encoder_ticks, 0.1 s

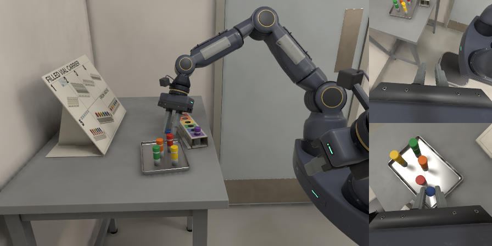R joints 4 39 10 80 -2 47 123, 602 -131 64, 25 42 -87, 85 -52 0, 21. L joints -3 -5 -37 104 20 85 66, 324 318 186, 17 -65 -74, -97 -26 0, 20. Torso joints 473. Base. Camera 562 744 448, -1 -93 -38, -100 2 -2
2095,2489,2161,2958,2022,2578,3446,21,2019,1988,1626,3227,2272,3010,2799,20,473,0,0,2048

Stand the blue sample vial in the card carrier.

2074,2461,2153,2937,2024,2621,3472,11,2019,1987,1626,3228,2272,3010,2799,20,473,0,0,2048
